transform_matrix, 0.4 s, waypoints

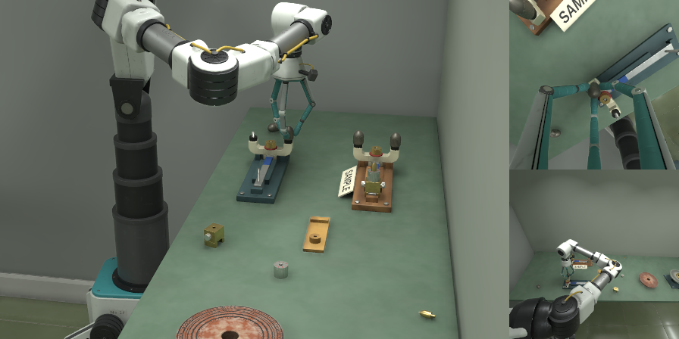R 438 -159 96, 0 0 -100, -96 -26 0, 20, tips 0 -16 199, 14 9 199, -14 9 199. Base. Camera 481 -2004 795, -6 91 -40, 100 7 -1
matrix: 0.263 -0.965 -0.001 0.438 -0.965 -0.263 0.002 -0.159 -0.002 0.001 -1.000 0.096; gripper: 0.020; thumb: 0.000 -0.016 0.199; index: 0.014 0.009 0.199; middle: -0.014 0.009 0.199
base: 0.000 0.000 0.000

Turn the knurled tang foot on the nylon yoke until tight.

matrix: -0.727 -0.686 0.000 0.438 -0.686 0.727 0.003 -0.159 -0.003 0.002 -1.000 0.096; gripper: 0.005; thumb: 0.000 -0.005 0.195; index: -0.001 0.000 0.193; middle: -0.002 0.000 0.194
